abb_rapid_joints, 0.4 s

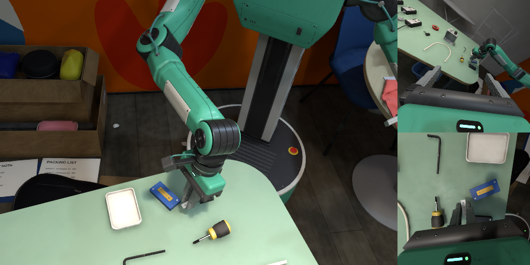R joints 71 0 -64 58 -135 97 80, 747 16 49, 22 -12 -97, -52 -85 -1, 11. L joints 16 46 24 118 -89 81 1, 541 393 259, 65 -66 -38, -54 -75 37, 110. Torso joints 607. Camera 1179 172 828, -61 -22 -76, -43 90 9
T_ROB_R: MoveAbsJ [71.1,-0.1,-63.6,57.6,-134.9,97.5,79.8], vmax, fine, tool0;
T_ROB_R: g_MoveTo 10.9;
T_ROB_L: MoveAbsJ [15.6,45.7,24.3,117.8,-88.7,80.6,0.6], vmax, fine, tool0;
T_ROB_L: g_MoveTo 110.0;
Set_torso [606.9];

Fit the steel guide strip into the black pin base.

T_ROB_R: MoveAbsJ [70.6,4.5,-64.5,67.4,-130.9,96.8,66.9], vmax, fine, tool0;
T_ROB_R: g_MoveTo 0.2;
